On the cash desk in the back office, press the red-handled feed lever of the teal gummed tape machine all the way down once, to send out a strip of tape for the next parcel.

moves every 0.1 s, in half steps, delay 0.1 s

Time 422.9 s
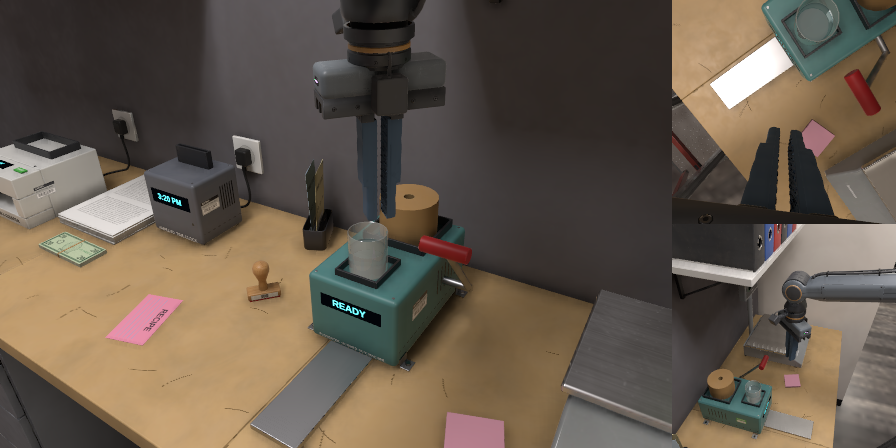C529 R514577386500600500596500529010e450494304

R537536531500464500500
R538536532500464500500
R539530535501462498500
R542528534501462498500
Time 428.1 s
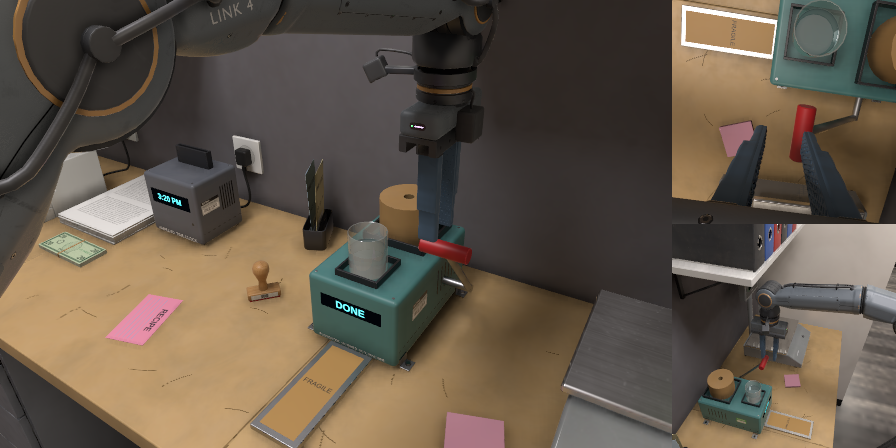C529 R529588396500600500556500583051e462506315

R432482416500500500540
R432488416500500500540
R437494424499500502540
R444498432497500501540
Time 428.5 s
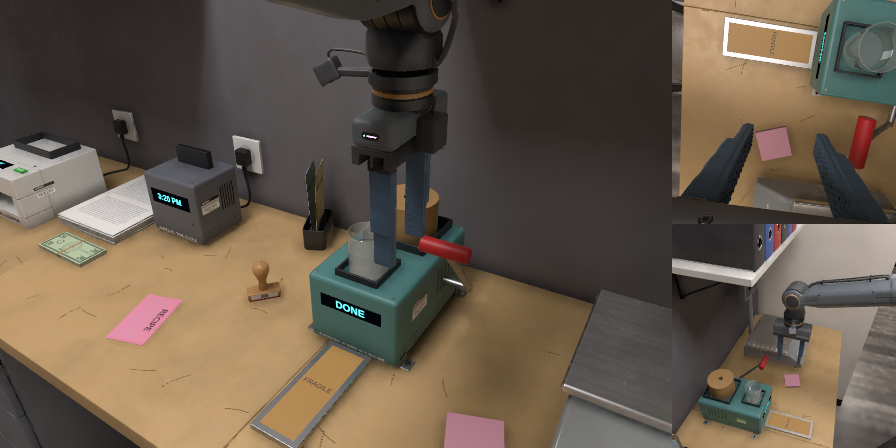C529 R515585379500600501556499583085e449491300

R456500446497500501540
R467498461500500500538
R483500479
hold
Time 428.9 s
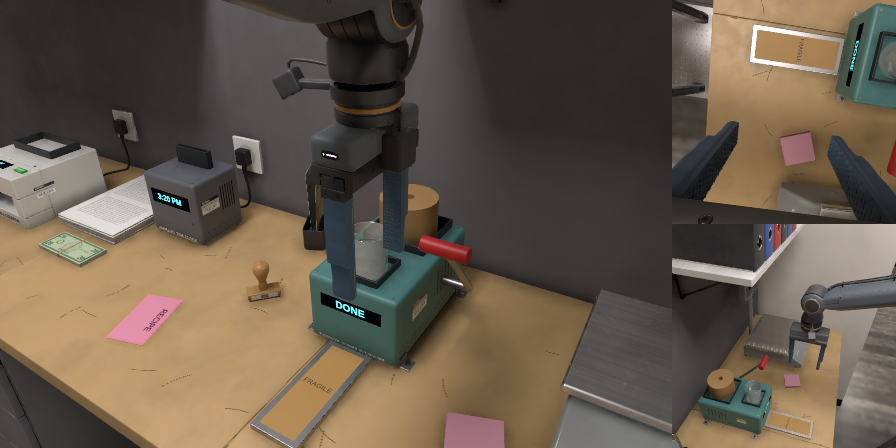C529 R508585370501600501556499583117e442486292

hold
hold
hold
hold
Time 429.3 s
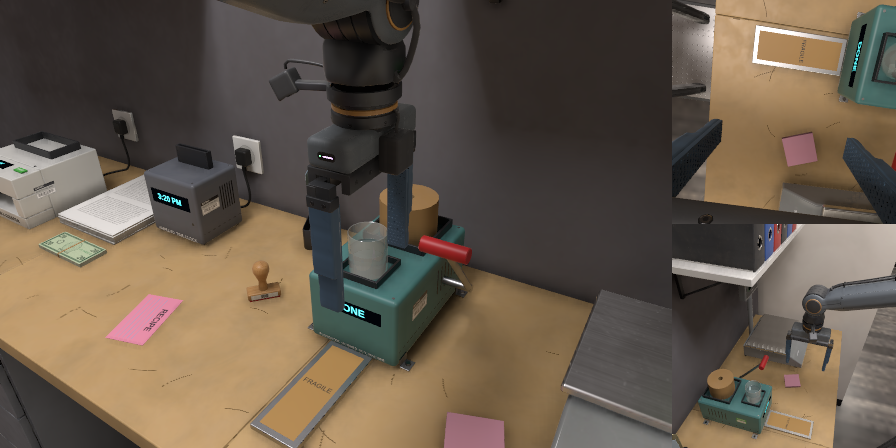C529 R508585370500600500556499583128e443486292

hold
hold
hold
hold
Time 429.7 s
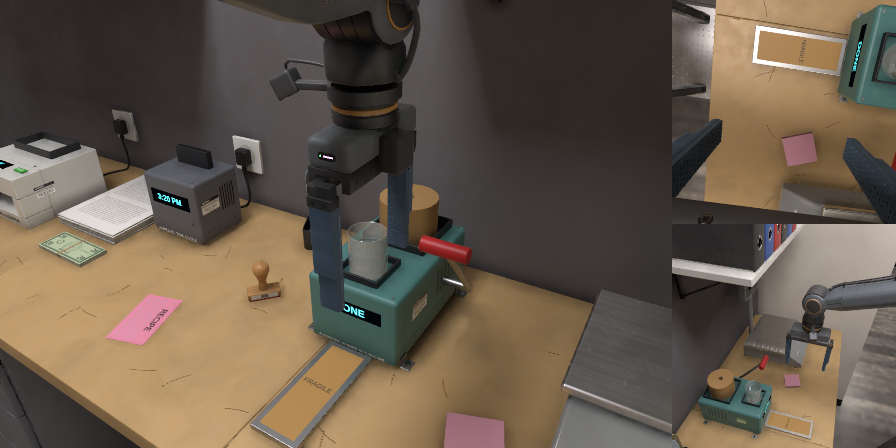C529 R508585370500600500556499583128e443487292

hold
hold
hold
hold
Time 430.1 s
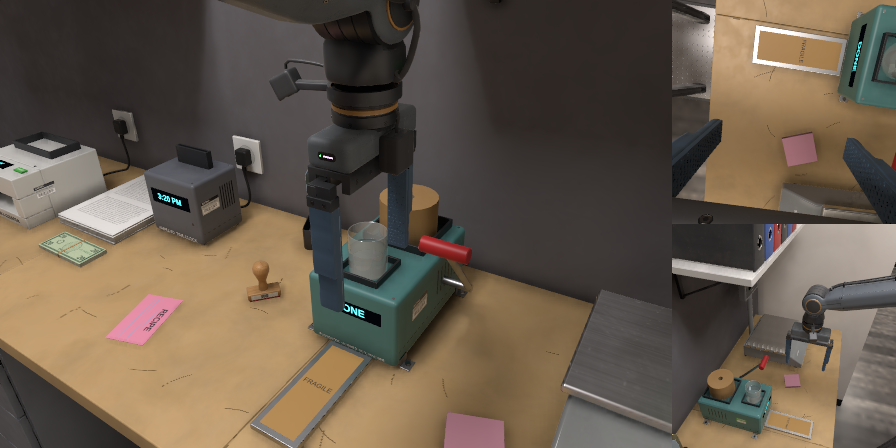C529 R508585370500600500556499583128e443487292

done
